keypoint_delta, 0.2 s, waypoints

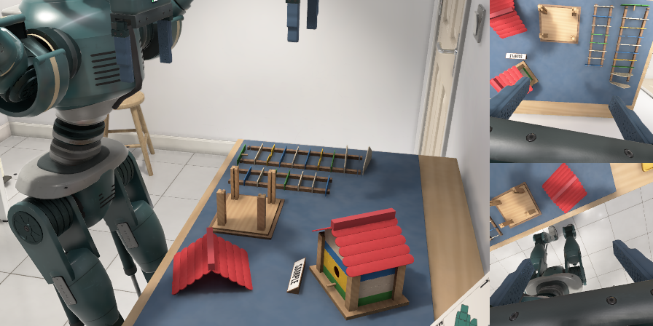R -165 259 907, 0 100 0, -39 0 -92, 110. L 114 247 1112, 0 100 0, 39 0 92, 110. Base. Camera 1513, 0 44 90, 100 1 0

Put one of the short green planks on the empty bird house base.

R500500500 L500500499 B501499500
